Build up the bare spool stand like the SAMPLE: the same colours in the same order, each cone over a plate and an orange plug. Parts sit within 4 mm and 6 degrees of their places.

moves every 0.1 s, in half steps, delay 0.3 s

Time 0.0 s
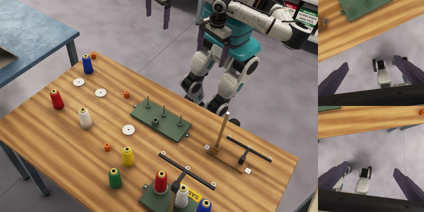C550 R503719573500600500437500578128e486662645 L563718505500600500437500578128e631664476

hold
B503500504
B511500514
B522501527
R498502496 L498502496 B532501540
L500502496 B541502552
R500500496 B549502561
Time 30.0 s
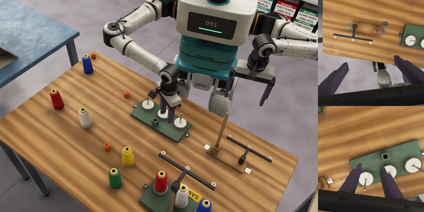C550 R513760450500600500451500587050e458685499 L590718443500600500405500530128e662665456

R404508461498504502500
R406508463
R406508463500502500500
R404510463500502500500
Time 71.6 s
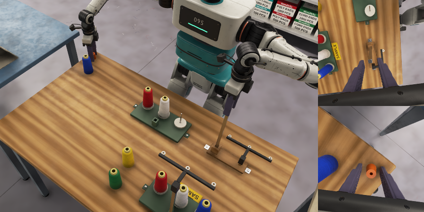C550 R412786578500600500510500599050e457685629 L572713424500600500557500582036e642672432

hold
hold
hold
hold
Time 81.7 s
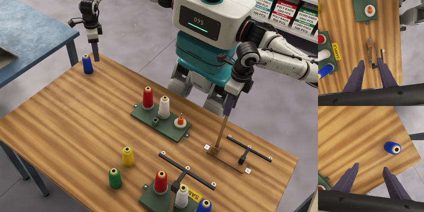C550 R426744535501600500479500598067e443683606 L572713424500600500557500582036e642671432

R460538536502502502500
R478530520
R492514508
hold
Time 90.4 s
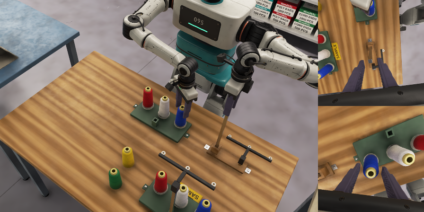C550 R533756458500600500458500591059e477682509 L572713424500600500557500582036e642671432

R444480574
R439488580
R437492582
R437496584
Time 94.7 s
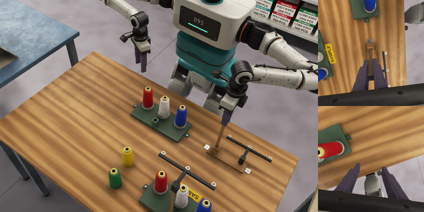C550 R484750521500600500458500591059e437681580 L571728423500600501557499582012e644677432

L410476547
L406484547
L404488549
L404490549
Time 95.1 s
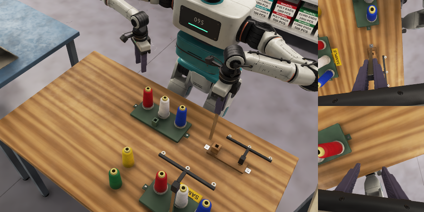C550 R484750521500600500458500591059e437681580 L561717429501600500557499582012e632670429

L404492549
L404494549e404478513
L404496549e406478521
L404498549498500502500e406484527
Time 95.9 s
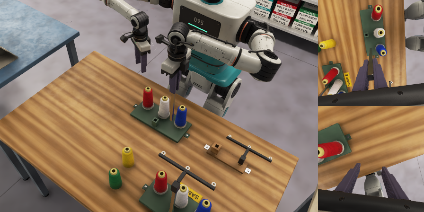C550 R484750521500600500458500591059e437681580 L518713450501600500557499582012e588661431

L484524508
hold
L500500500
hold
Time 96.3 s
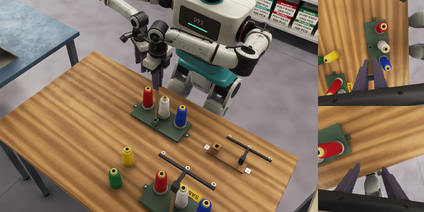C550 R484750521500600500458500591059e437681580 L503719458501600500557499582012e574663436

hold
L502502496
L504506494
L504510496
L502510500
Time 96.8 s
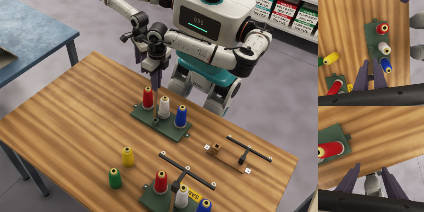C550 R484750521500600500458500591059e437681580 L503720458501600500557500582012e573663436

L500510500
L500510500
L500510500
L500508500
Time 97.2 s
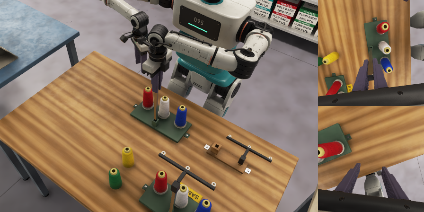C550 R484750521500600500458500591059e437681580 L503722457501600500557500582012e574665435

L500510500
L500510500
L500510500
L500510500
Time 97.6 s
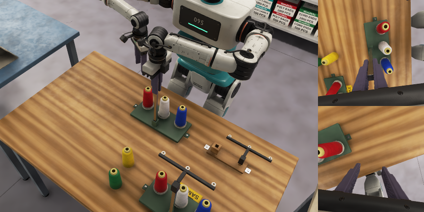C550 R484750521500600500458500591059e437681580 L503724457501600500557500582012e574666435

L500510500
L500510500
L500510500
L500510500
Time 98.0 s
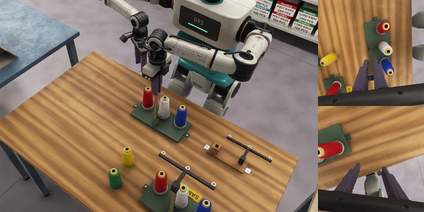C550 R484750521500600500458500591059e437681580 L503727457501600500557500582012e574667435

L500510500
L502510500
L502508502
L500508500
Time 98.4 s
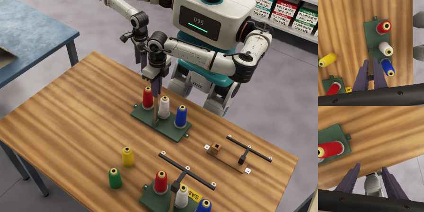C550 R484750521500600500458500591059e437681580 L503729457501600500557500582012e574668434

L500510500
L500512500
L500510500
L500508500
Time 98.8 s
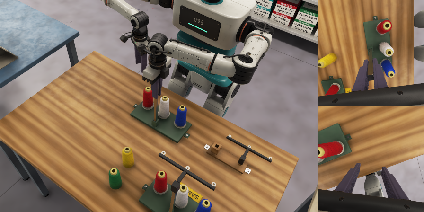C550 R484750521500600500458500591059e437681580 L504731457500600500557500582012e574669434

L500506500
hold
hold
L500504500500500500523
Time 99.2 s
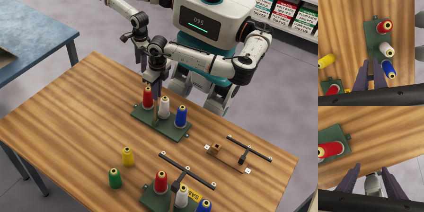C550 R484750521500600500458500591059e437681580 L503734457501600500557500582012e574671434

hold
hold
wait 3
L500490500
L500464500e502476504
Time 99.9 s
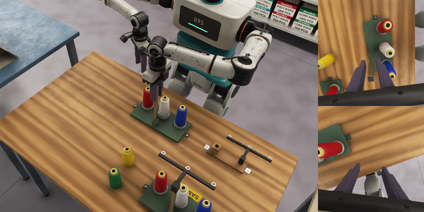C550 R484750521500600500458500591059e437681580 L503734457501600500557500582035e574671434

L500438500e502462508
L500418502
L504416498500498500509
L518440490500494500500
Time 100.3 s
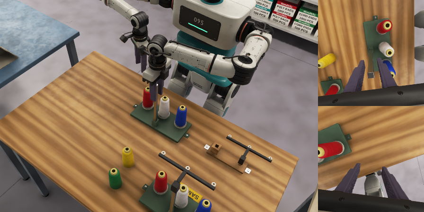C550 R484750521500600500458500591059e437681580 L503731457501600500557500582035e574669434

L538470478500488500500
L560498464500480500500
L576518456500474500500e580508467
L582532453502468500500e588514469
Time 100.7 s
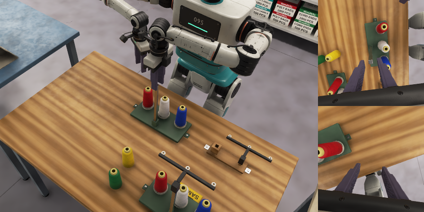C550 R484750521500600500458500591059e437681580 L505715456500600500555500583035e576661435

L582536455502464498500e588522473
L578538457500464498500e582520481
L572536458500464498500
L568534462500464498500
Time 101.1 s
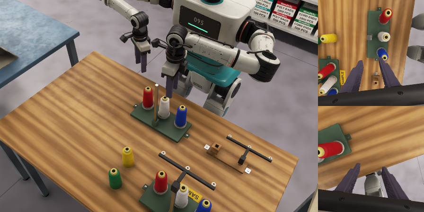C550 R484750521500600500458500591059e437681580 L521717447499600500538500592044e593663429

L566534464500464498500
L564534464500464498500
L562532462500464500500
L562532464500464500500
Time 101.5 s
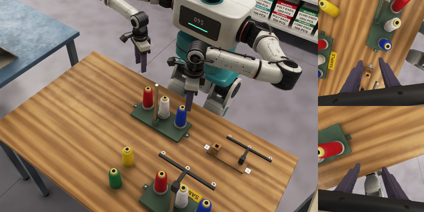C550 R484750521500600500458500591059e437681580 L537725439500600500511500599044e611668426

L562532464500464498500
L562532464500464498500
L562532464500464500500e562514518
L564532464500464500500e564510522
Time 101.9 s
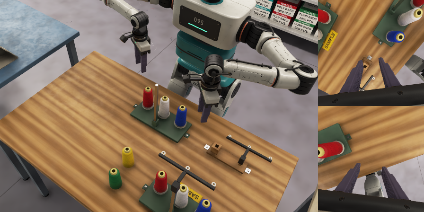C550 R484750521500600500458500591059e437681580 L551733431500600500483500599044e626673427

L566532462500466500500
L568536462500464498500
L570538460500464498500
L572542458500464500500
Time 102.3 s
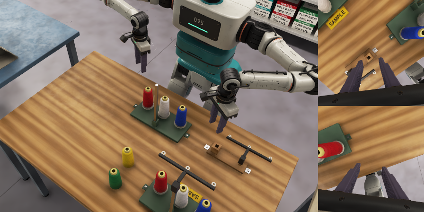C550 R484750521500600500458500591059e437681580 L565740423500600500456500590044e640677431

L576548456498464500500
L574556456498468498500
L564560462500472498500
L544558476500480500500
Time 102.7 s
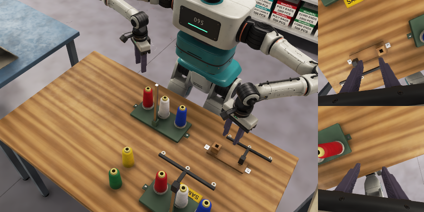C550 R484750521500600500458500591059e437681580 L581748414500600501433499575044e653681437

L524546488498488500500
L510524494
hold
L500498500500500500500
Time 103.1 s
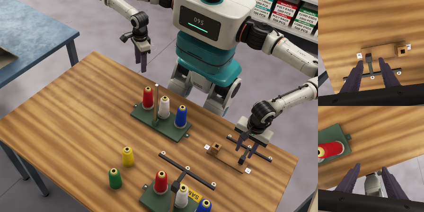C550 R484750521500600500458500591059e437681580 L595761407500600501419500559044e660684443

hold
L498504500
L498522502
L498536502
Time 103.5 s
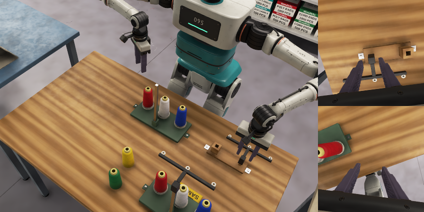C550 R484750521500600500458500591059e437681580 L596764406500600500418500557044e660685443

L498544500
L498542500
L500532500
L500520500
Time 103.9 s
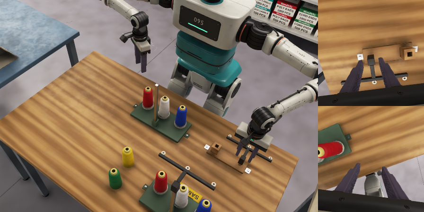C550 R484750521500600500458500591059e437681580 L596768406500600500418500557044e660685442

hold
hold
L500498500498500502460
L500500500500500500460
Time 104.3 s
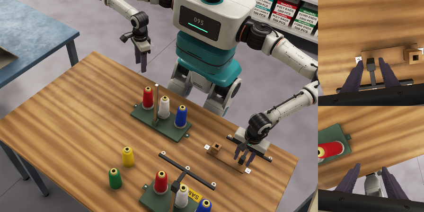C550 R484750521500600500458500591059e437681580 L596776406500600500418500557044e658687441

L500500500500500500460
hold
L500500500500500500471
hold
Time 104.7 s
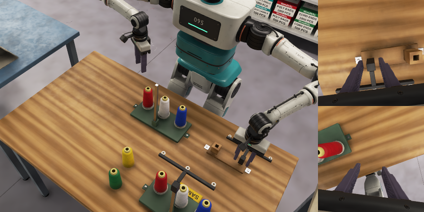C550 R484750521500600500458500591059e437681580 L596776406500600500418500557044e658687442

hold
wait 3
L500472500
L498442502
L486428508
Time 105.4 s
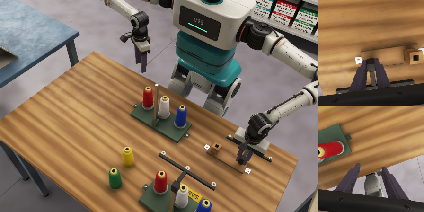C550 R484750521500600500458500591059e437681580 L596776406500600500418500557020e658687442

L468428516
Re502500500 L448430528e476482480
L432434536
L424440540
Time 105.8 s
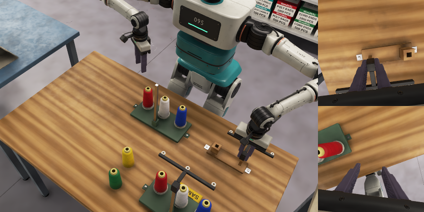C550 R484750521500600500458500591059e437681580 L595766407500600500418500557020e660685443

R500500500 L422446541
L420446541
L418448543e430474468
L418450543502500500500e426464472
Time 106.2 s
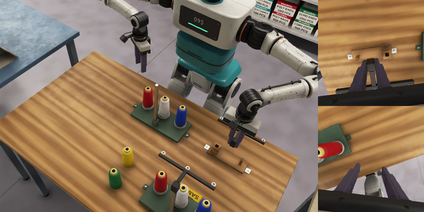C550 R484750521500600500458500591059e437681580 L581751414500600500418500557020e652682437

L420450543e422468475
L420450543e418474479
L418450543e416470485
L418448543e414468491
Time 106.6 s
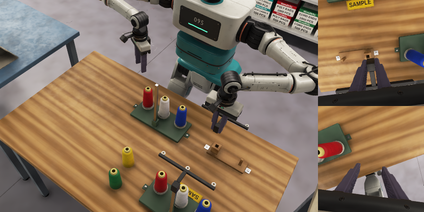C550 R484750521500600500458500591059e437681580 L563739423501600500418500557020e637676430

L418450543e412464499
L420450543
L420450543
L418448541
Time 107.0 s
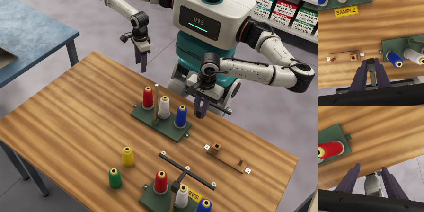C550 R484750521500600500458500591059e437681580 L544728433501600500418500557020e618669426

L418450541
L418452543502500500500
L418456545e414468539
L418464543
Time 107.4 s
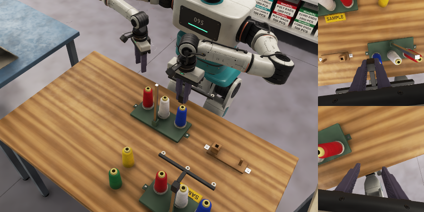C550 R484750521500600500458500591059e437681580 L526717442501600501418500557020e599662428

L422474539
L442498530
L464518518
L484518508
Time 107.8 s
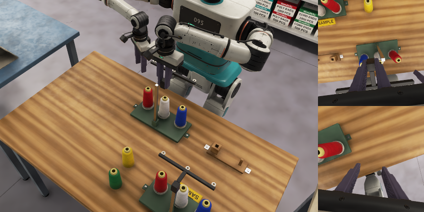C550 R484750521500600500458500591059e437681580 L508707452502600502418500557020e579655436

hold
hold
hold
L504500500
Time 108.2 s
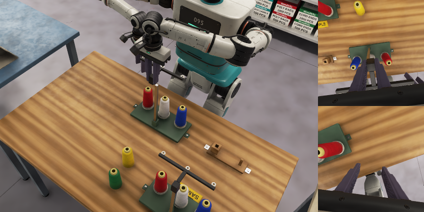C550 R484750521500600500458500591059e437681580 L499709456501600501418500557020e570656441

L508502500
L510502502
L510502502498500500500
L512502502
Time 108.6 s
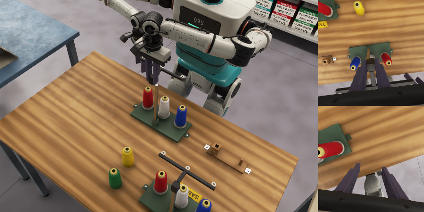C550 R484750521500600500458500591059e437681580 L499709456501600501418500557020e571656440

L512504502
L510504502
L510504500
L508506500
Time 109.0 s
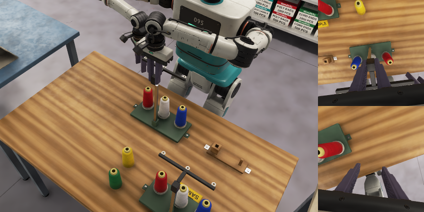C550 R484750521500600500458500591059e437681580 L501709457501600500418500557020e573656439

L504508500
L500510500
L498510500
L500510500
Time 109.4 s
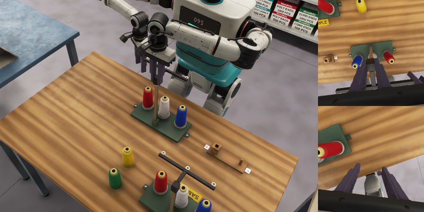C550 R484750521500600500458500591059e437681580 L503710457501600500418500557020e574657438

L500510502
L500510500502500498500
L498510498506500496500
L498510496508500496500
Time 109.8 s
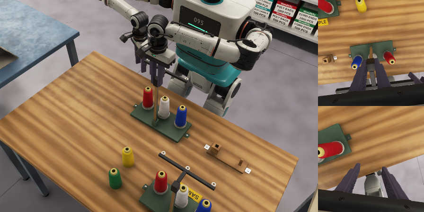C550 R484750521500600500458500591059e437681580 L503712457501600501418500557020e574658438

L498508496506500496500
L498508498506500496500
L496508498504500496500
L498510496504500496500e496502502
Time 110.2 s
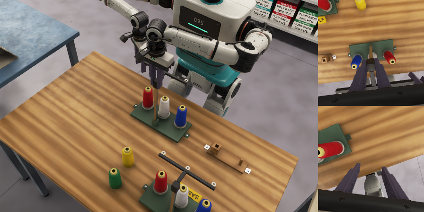C550 R484750521500600500458500591059e437681580 L503715457503600504418500557020e574660437

L500510498500500500500
L502508502496500502500
L504508504494500504500
L502506504494500506500
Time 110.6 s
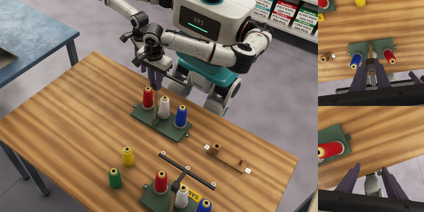C550 R484750521500600500458500591059e437681580 L503717456506599508418500557020e572661438

L502506504492500506500
L502506504492500506500
L502504502
hold
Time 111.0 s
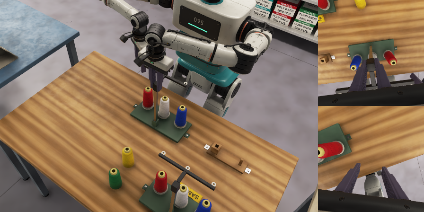C550 R484750521500600500458500591059e437681580 L503719457503600504418500557020e574661437

hold
L500502500500500500522
hold
hold
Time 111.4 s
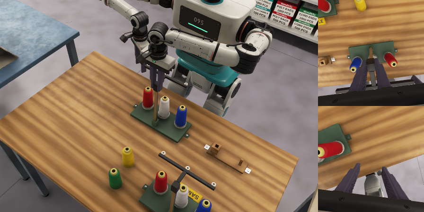C550 R484750521500600500458500591059e437681580 L503719457500600500418500557020e575660436

hold
hold
hold
hold
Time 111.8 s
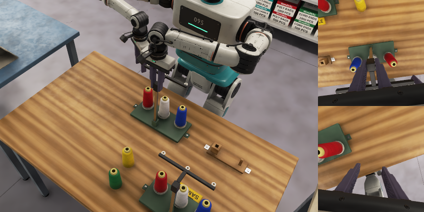C550 R484750521500600500458500591059e437681580 L503720457500600500418500557032e575660436

hold
L500472500
L504448500
L522442500
L542448496
L568458494e558476484
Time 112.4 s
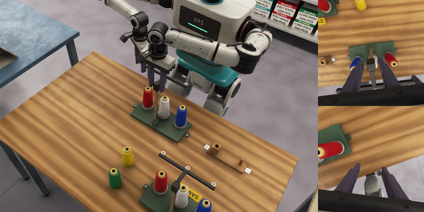C550 R484750521500600500458500591059e437681580 L503717457500600500418500557042e575659437

L590468493e578482477
L600476493e586490477
L602482493
L602486493
